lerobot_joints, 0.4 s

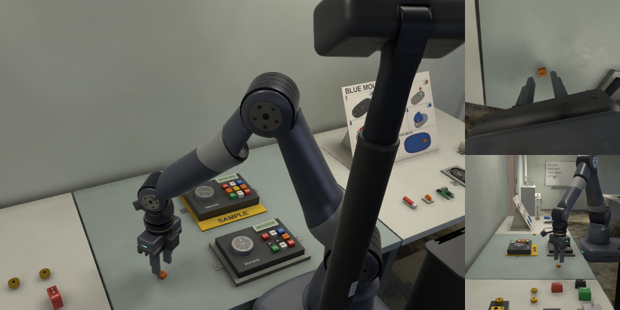R joints -49 39 94 0 48 16, 344 323 45, -1 -1 -100, 54 -84 0, 34. Torso joints 499. Base. Camera -403 567 869, 73 -42 -54, -47 -88 5
{"j1.pos": -48.6, "j2.pos": 38.5, "j3.pos": 93.9, "j4.pos": 0.0, "j5.pos": 48.0, "j6.pos": 15.9, "grip.pos": 31, "t1.pos": 499.2, "forward.pos": 0.0, "left.pos": 0.0, "turn_left.pos": 0.0}

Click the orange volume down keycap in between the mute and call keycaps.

{"j1.pos": -48.6, "j2.pos": 40.4, "j3.pos": 94.1, "j4.pos": 0.0, "j5.pos": 46.0, "j6.pos": 17.9, "grip.pos": 31, "t1.pos": 499.2, "forward.pos": 0.0, "left.pos": -0.3, "turn_left.pos": 0.0}
